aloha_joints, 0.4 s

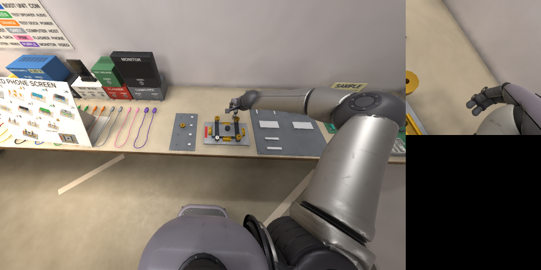R joints 116 33 37 91 76 28 -118, 599 -134 64, 0 0 -100, 99 15 0, 46, tips 19 7 105, 20 66 105, 5 66 105, -8 34 55. Torso joints 763. Base. Head 2 58. Camera 119 3 597, 53 2 -85, 4 -100 0
[2.033, 0.574, 0.640, 1.591, 1.323, 0.481, -2.054, 0.58, 0.019, 0.007, 0.105, 0.020, 0.066, 0.105, 0.005, 0.066, 0.105, -0.008, 0.034, 0.055, 0.763, 0.000, 0.000, 0.000, 0.043, 1.010]

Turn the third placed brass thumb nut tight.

[2.064, 0.640, 0.606, 1.631, 1.306, 0.462, -2.082, 0.47, 0.010, 0.016, 0.104, 0.020, 0.066, 0.105, 0.005, 0.066, 0.105, -0.008, 0.034, 0.055, 0.763, 0.000, 0.000, 0.000, 0.043, 1.010]
